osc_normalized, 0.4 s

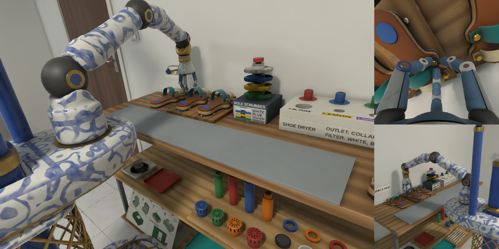R 660 120 74, 1 0 -100, 87 50 0, 18, tips 0 -18 146, 14 8 146, -14 8 146. Base. Camera -159 -640 370, 66 64 -40, 66 -74 -10

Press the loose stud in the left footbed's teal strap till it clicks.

[-0.004, 0.001, -0.059, 0.000, 0.000, 0.000, 0.68, 0.000, 0.000, 0.000, 0.000, 0.000, 0.000, 0.000, 0.000, 0.000, 0.000, 0.000, 0.000]
